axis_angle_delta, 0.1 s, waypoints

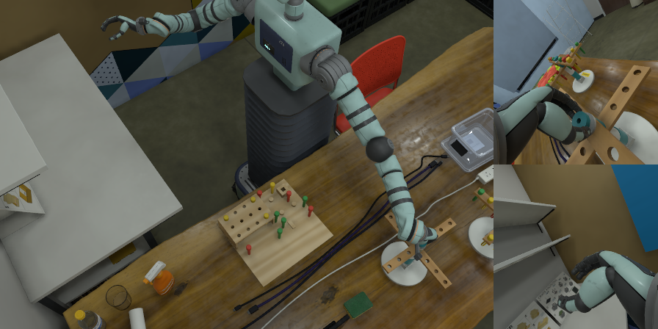R 526 -426 579, 97 -4 -23, -1 -99 15, 42, tips 13 12 104, 18 67 105, 3 67 105. L 46 814 248, 0 0 -100, 96 -29 0, 25, tips 13 -21 104, 18 -58 105, 3 -58 105. Base. Camera 849 930 1809, -28 -41 -87, -80 60 -3

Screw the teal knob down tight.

right position: -0.1 0.0 0.0; rotation: 0.45 -0.89 -0.03 0.3; gripper: 4.3; index: 0.0 0.0 0.0; middle: 0.0 0.0 0.0
left position: -0.1 -0.2 0.0; rotation: 0.00 0.00 -1.00 33.5; gripper: 0.9; thumb: 0.1 -1.2 -0.3; index: 0.0 0.9 -0.2; middle: 0.0 0.4 -0.1
base: 0.1 0.0 0.0
